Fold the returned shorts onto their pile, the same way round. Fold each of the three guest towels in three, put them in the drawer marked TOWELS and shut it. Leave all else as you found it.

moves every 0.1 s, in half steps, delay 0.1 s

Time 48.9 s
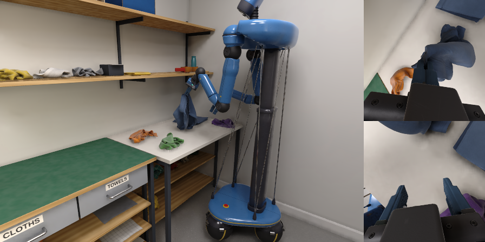C515 R570611737451587492475495597070e660572692 L510560701457574552583555491004e572574628

L497436535508522523500
L500432533508522523500
L502426529510520522500
L503422527511520524500
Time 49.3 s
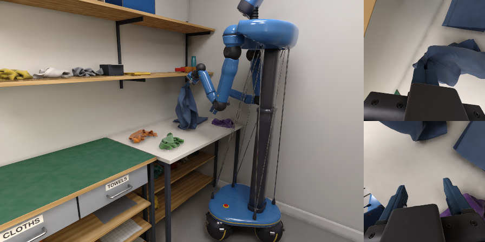C515 R570611737451587492475495597070e660572692 L509546709454562563570569482004e568572634

L504422528510520527500
L504424528509518525500
L506424527511518524500
L506422527511520524500
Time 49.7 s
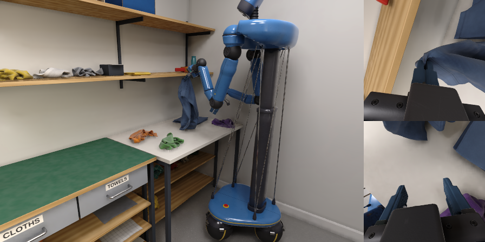C515 R570611737451587492475495597070e660572692 L510529715454549574553582478004e562570641

L505428526508518523500
L503456515505510516500
hold
L502496499
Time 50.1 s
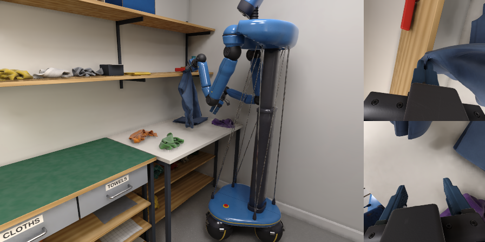C515 R570611737451587491475496597070e660572692 L511516721457538582536590477004e557566647

L502498499502500499500
hold
hold
hold
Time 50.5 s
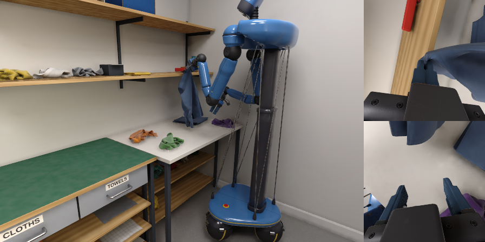C515 R570611737451587492475495597070e660572692 L511515721457537582536591478004e557566647

hold
hold
hold
hold
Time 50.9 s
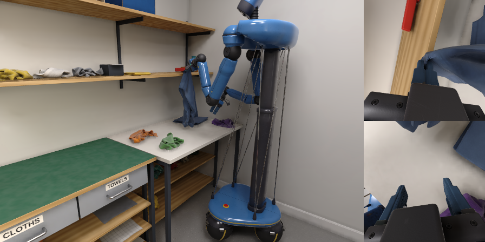C515 R570611737451587491475496597070e660572692 L511516721457537582537590478004e557566647

hold
hold
hold
hold
